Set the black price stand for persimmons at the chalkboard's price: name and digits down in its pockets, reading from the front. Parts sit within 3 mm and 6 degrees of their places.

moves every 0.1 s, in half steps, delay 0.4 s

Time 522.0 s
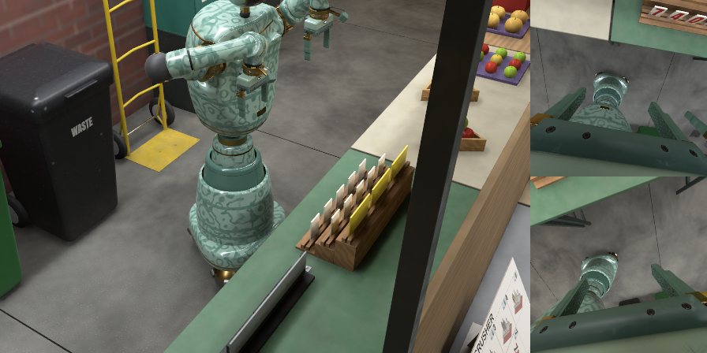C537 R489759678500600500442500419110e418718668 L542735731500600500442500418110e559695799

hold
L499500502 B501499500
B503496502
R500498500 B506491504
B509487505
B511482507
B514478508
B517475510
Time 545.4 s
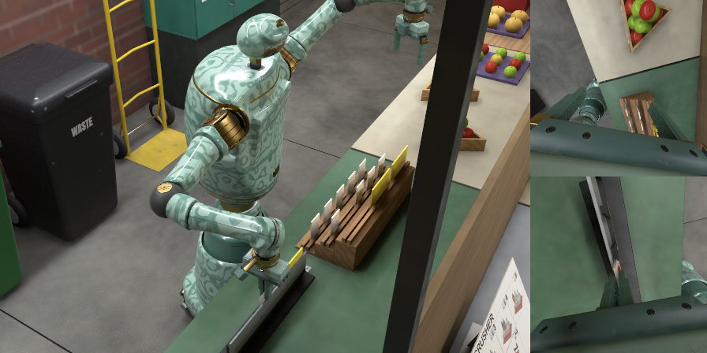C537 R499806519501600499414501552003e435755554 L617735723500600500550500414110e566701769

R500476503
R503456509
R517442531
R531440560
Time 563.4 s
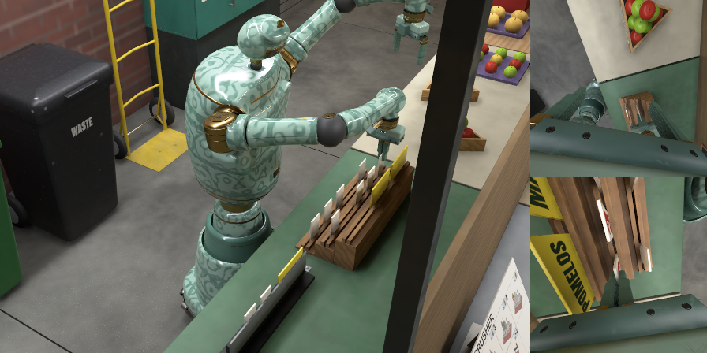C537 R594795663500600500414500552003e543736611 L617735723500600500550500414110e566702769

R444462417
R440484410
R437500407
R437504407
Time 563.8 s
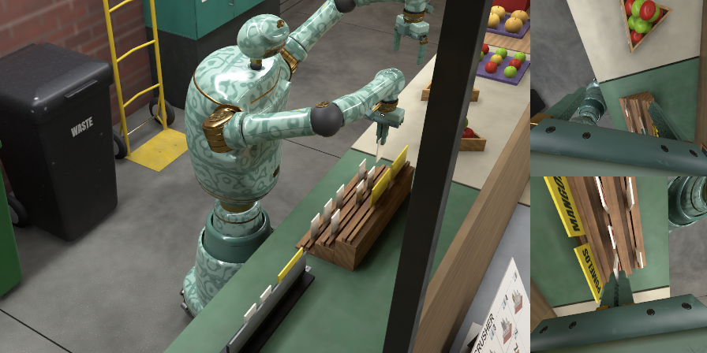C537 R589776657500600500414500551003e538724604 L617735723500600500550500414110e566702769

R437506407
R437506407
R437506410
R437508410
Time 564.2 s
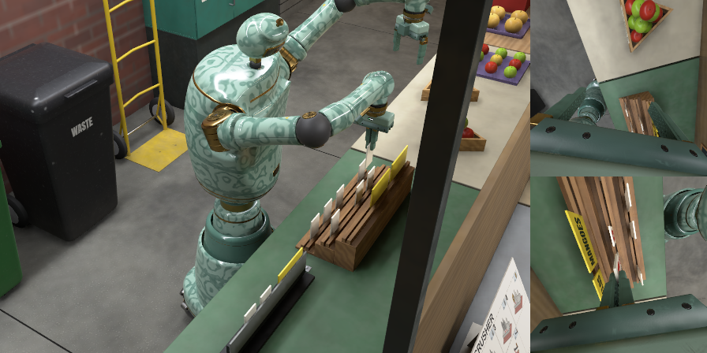C537 R577771638500600500414500551003e528722584 L617735723500600500551500414110e566701769

R439508409
R437506407
R437506407
R437506407
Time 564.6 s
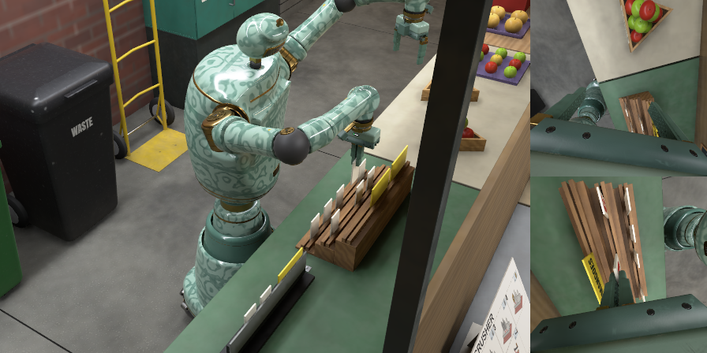C537 R564772618500600500414500552003e512723567 L617735723500600500550500414110e566701769

R439508409
R439508409
R437506407
R437506407
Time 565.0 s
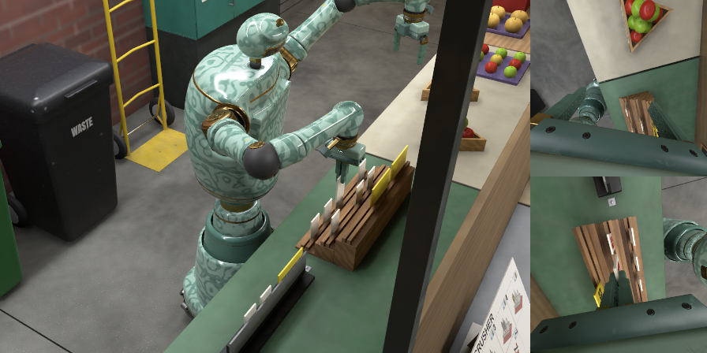C537 R551774599500600500414500552003e493725555 L617735723500600500550500414110e566701769

R439508409
R439508409
R437508407500500500500
R437506407
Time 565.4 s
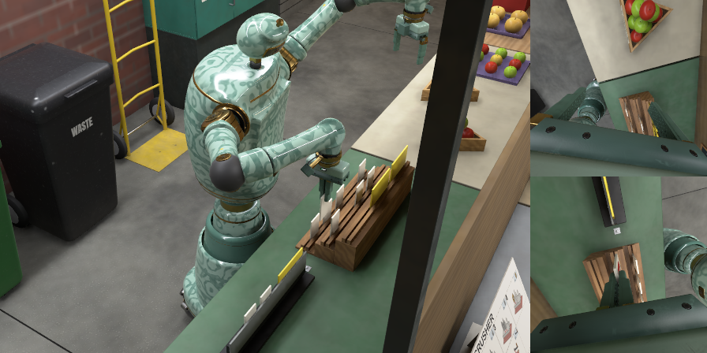C537 R539775579501600500414500552003e473730549 L617735723500600500550500414110e566701769

R437508407
R440508408
R439508406
R437506407
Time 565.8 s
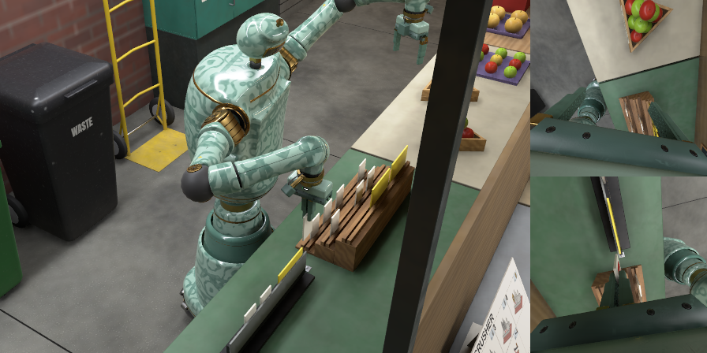C537 R526776560501600500414501551003e455738549 L617735723500600500550500414110e566701769

R437506407
R437508407
R439508406e486514506
R437506405e496508504
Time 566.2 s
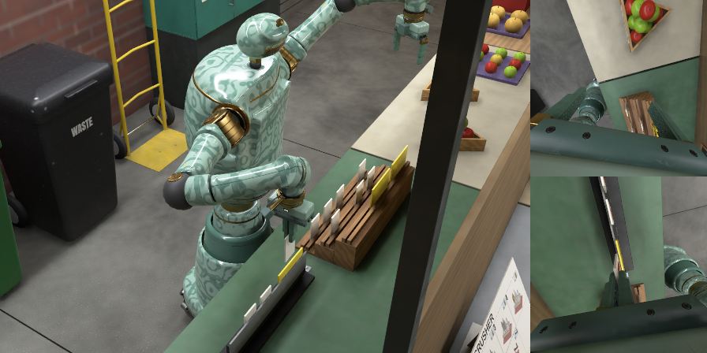C537 R513777540501600501414501551003e444745550 L617735723500600500551500414110e566701769

R437506407
R439508409
R440510413
R447512423
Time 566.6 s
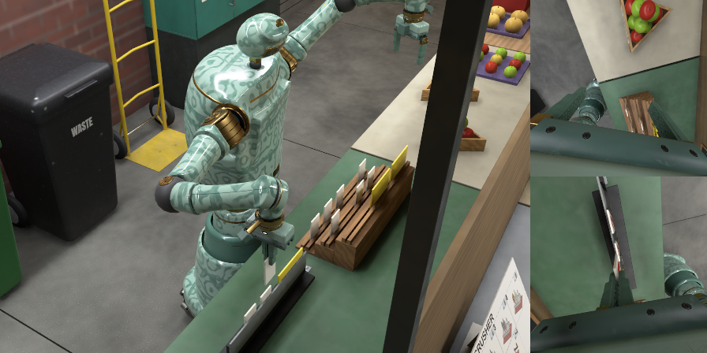C537 R500779520501600501414501551003e439749552 L617735723500600500550500414110e566701769

R458514437
R471514456
R482512476
R492508489
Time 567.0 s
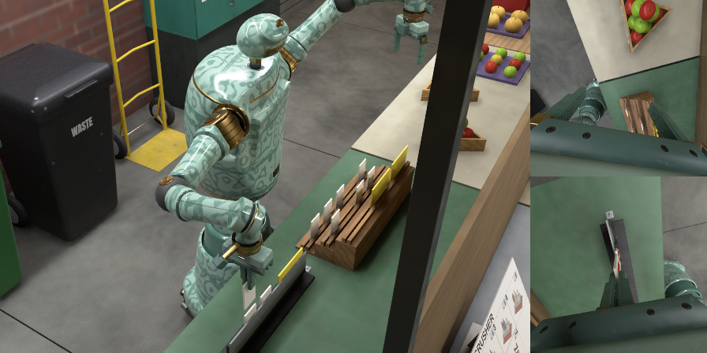C537 R488780501501600501414501551003e440748552 L617735723500600500550500414110e566701769

R496502496
hold
hold
hold
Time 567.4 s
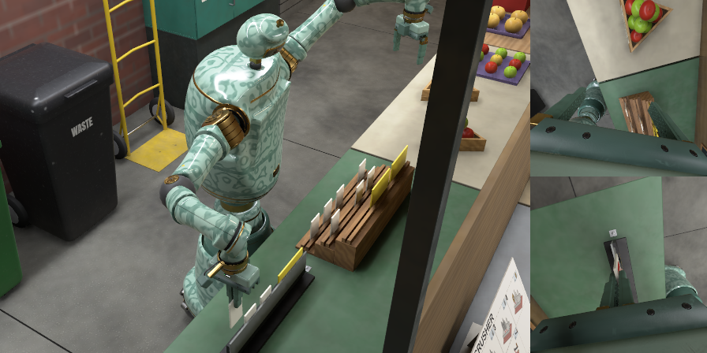C537 R481783492501600500414501552003e443746551 L617735723500600500550500414110e566701769

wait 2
R500518500
R500534500
R500540500
R500534500
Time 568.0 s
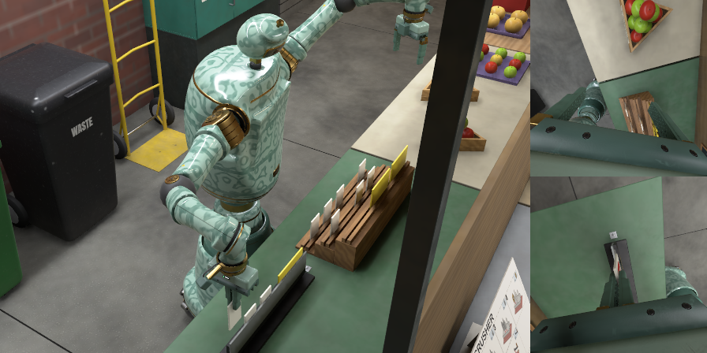C537 R481784491501600500414501552003e443746551 L617735723500600500550500414110e566701769

R503524497
R506514497
R506512497
R501516499
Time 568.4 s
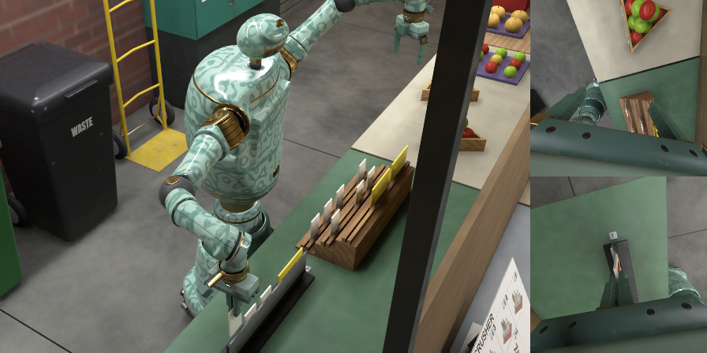C537 R481791491500600500414500552003e442747551 L617735723500600500550500414110e566701769

R500526500
R499536501
R499540501
R499538501
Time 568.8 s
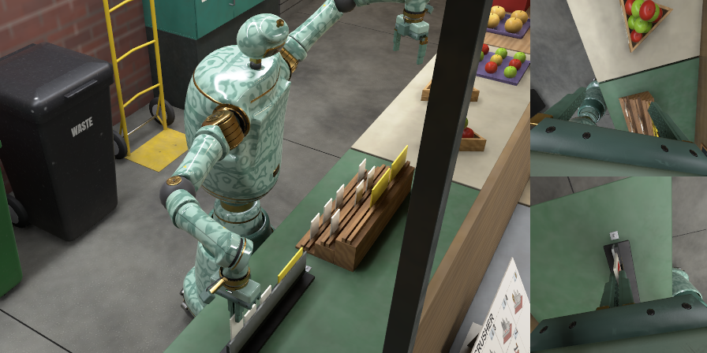C537 R482794490500600500414500552003e443748551 L617735723500600500550500414110e566701769

R499532501
R497524500
R499512501
R499502501
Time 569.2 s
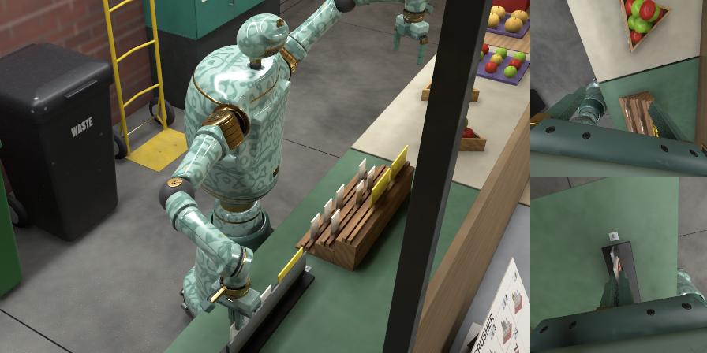C537 R482802490500600500414500552003e442748551 L617735723500600500550500414110e566701769

hold
hold
R499500501500502500526
hold
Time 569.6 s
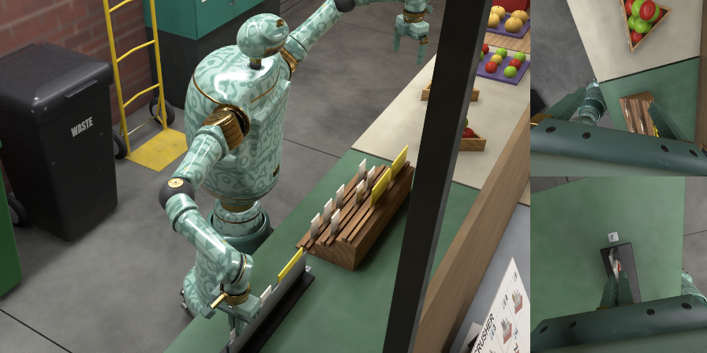C537 R482807490500600500414501552003e442749551 L617735723500600500551500414110e566701769

R500500500500500500500
hold
R500496500
R499480501
R499460501
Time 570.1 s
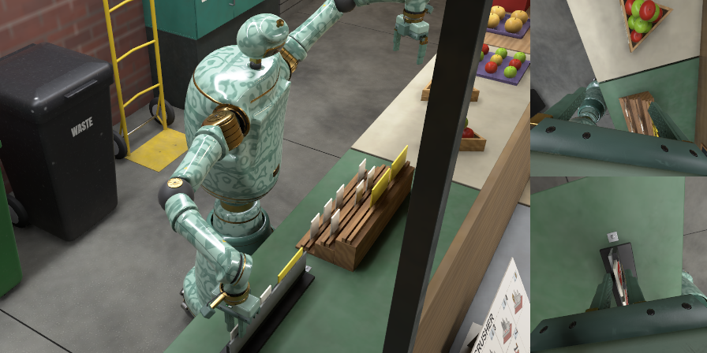C537 R482807490501600500415501552030e441749551 L617735723500600500550500414110e566701769

R497436500
R493418499
R480414497
R468422495
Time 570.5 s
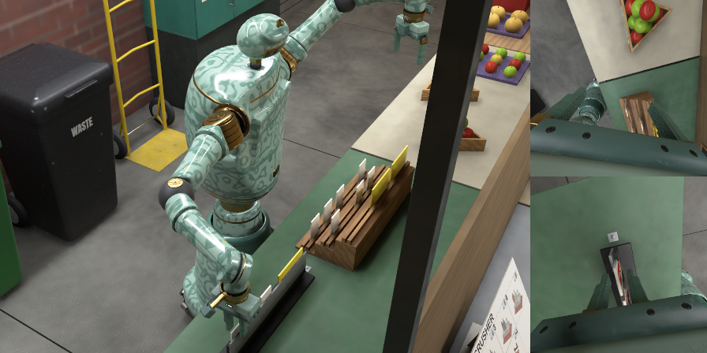C537 R482805490501600500415501552029e442749551 L617735723500600500550500414110e566701769

R466448497
R476474498
R480486497
R482488498
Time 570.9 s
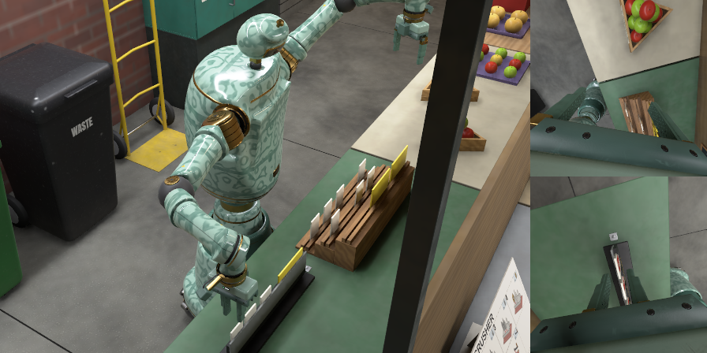C537 R480789490501600500415501552029e442747551 L617735723500600500550500414110e566701769

R480488500
R479486498
R479486496
R480486497
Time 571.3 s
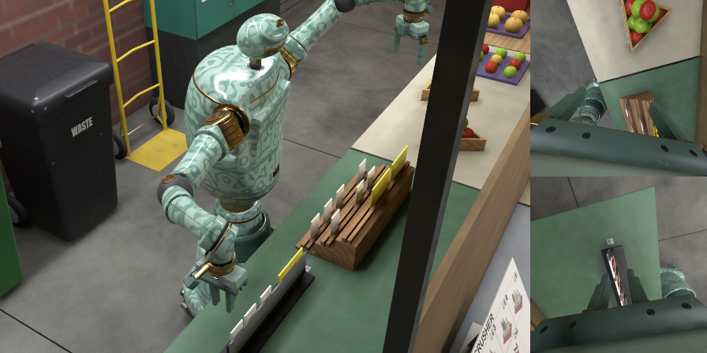C537 R474782489501600500415501552029e441747551 L617735723500600500550500414110e566701769

R482486498e491484503 Le500502500
R482488498e491480506
R483486497e493476504 Le500498500
R490490498
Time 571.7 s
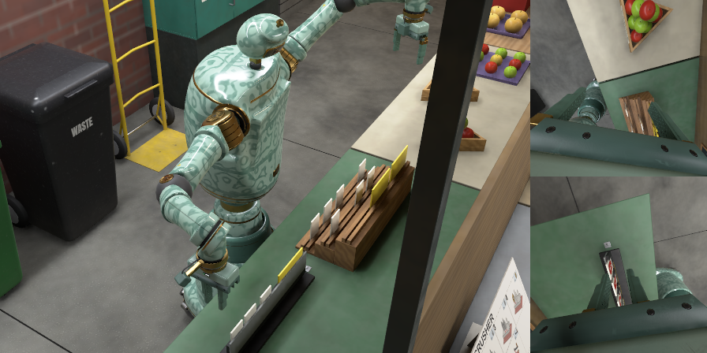C537 R470779489501600500415501552029e440746552 L617735723500600500550500414110e566701769

hold
hold
R497498500
hold
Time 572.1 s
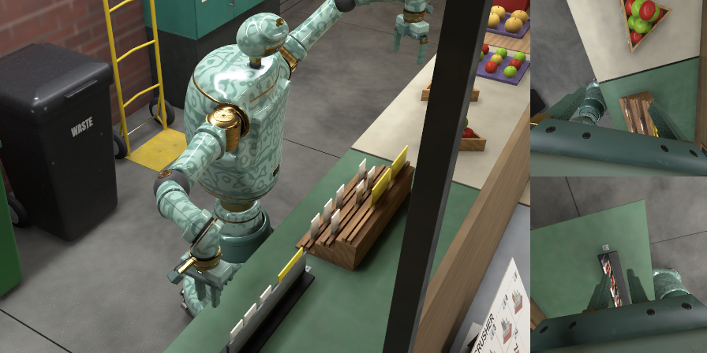C537 R466777488501600500415501552029e439743552 L617735723500600500551500414110e566701769

hold
hold
hold
hold
